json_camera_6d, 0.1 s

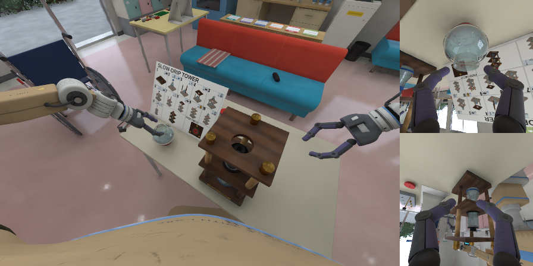R 366 41 458, -57 46 68, -5 81 -59, 40, tips 0 -29 146, 0 28 147. L -192 -30 637, 51 26 82, -48 -71 52, 67, tips 0 43 146, 0 -41 147. Base. Head 4 54. Camera 636, 0 -58 -81
{"right": {"position": [0.366, 0.041, 0.458], "rotation": [0.819, 0.367, 0.442, -0.046, 0.809, -0.586], "gripper": 0.040, "thumb": [0.000, -0.029, 0.146], "index": [0.000, 0.028, 0.147]}, "left": {"position": [-0.192, -0.030, 0.637], "rotation": [-0.718, 0.655, 0.236, -0.479, -0.710, 0.516], "gripper": 0.067, "thumb": [0.000, 0.043, 0.146], "index": [0.000, -0.041, 0.147]}, "base": [0.000, 0.000, 0.000], "head": [0.071, 0.943]}

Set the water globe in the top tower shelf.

{"right": {"position": [0.366, 0.041, 0.458], "rotation": [0.819, 0.367, 0.442, -0.047, 0.809, -0.586], "gripper": 0.040, "thumb": [0.000, -0.029, 0.146], "index": [0.000, 0.028, 0.147]}, "left": {"position": [-0.187, -0.022, 0.656], "rotation": [-0.717, 0.656, 0.236, -0.480, -0.711, 0.514], "gripper": 0.076, "thumb": [0.000, 0.047, 0.146], "index": [0.000, -0.046, 0.146]}, "base": [0.000, 0.000, 0.000], "head": [0.070, 0.942]}
